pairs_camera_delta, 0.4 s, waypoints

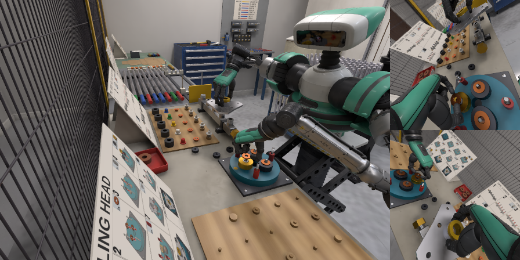R 129 -123 899, -1 88 48, -70 33 -63, 39, tips 15 19 124, 24 73 125, 6 74 125, -10 43 55, -22 42 51. L 172 93 695, -1 88 48, 75 32 -57, 14, tips 18 -27 107, 18 -67 108, 7 -44 64, -10 -41 58, -22 -41 53. Base. Camera 480, 1 -88 -48

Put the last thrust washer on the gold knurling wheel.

R: position x=+0 y=-1 z=-1 grip=-15 thumb thumb_x=+4 thumb_y=+33 thumb_z=-11 index index_x=-2 index_y=-17 index_z=-4 middle middle_x=-1 middle_y=-17 middle_z=-6 ring ring_x=+0 ring_y=+0 ring_z=+0 little little_x=+0 little_y=+0 little_z=+0 | L: position x=+1 y=+7 z=+4 grip=-14 thumb thumb_x=+0 thumb_y=-4 thumb_z=-1 index index_x=+1 index_y=+4 index_z=-1 middle middle_x=+0 middle_y=+0 middle_z=+1 ring ring_x=+0 ring_y=+0 ring_z=+0 little little_x=+1 little_y=+0 little_z=+0 | base forward=+0 left=+0 turn_left=+0.0
